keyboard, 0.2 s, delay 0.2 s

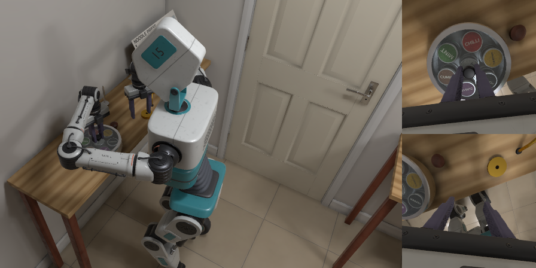R -184 1176 1249, 0 100 0, 84 1 54, 70. L -365 1227 1123, 0 100 0, 68 0 73, 27. Base. Camera 1305, 6 72 69, 100 -9 0

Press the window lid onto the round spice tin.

L> f4 s1 x9
